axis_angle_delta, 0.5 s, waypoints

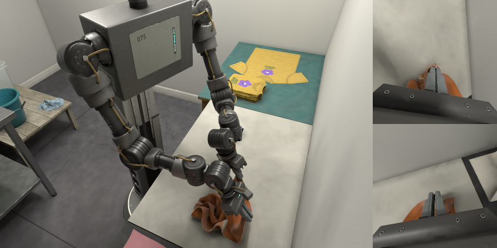R 640 -63 923, 58 18 -79, 29 -96 -1, 5. L 507 59 922, 35 21 -91, 93 -12 33, 2. Base. Camera 831 -514 1772, -55 50 -67, 70 72 -3

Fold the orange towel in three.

right position: -0.5 0.2 0.4; rotation: 0.01 -0.99 -0.14 0.4; gripper: 0.3
left position: -0.5 0.0 0.3; rotation: -0.08 -0.98 -0.19 0.5; gripper: 0.0
base: -11.5 -0.5 5.6
